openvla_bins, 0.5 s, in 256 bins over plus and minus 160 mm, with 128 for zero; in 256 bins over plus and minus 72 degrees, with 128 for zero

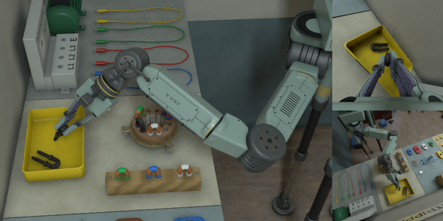R -252 40 1199, -70 62 35, -65 -76 3, 11. Base. Camera 977, 1 -70 -71

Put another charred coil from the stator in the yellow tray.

128 137 136 128 128 128 69 128 128 128
